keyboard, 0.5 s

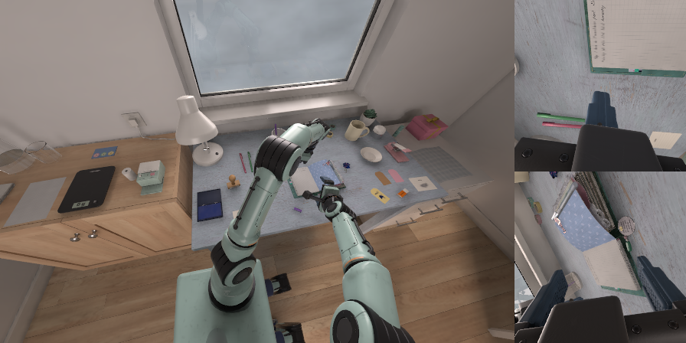R 273 631 364, 12 65 75, -10 76 -64, 94. L 160 630 505, -28 96 6, 1 7 -100, 0. Camera 723, 0 81 59, 100 0 0

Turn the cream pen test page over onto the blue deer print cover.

L> d6 f15 s26 k2 q8 l5
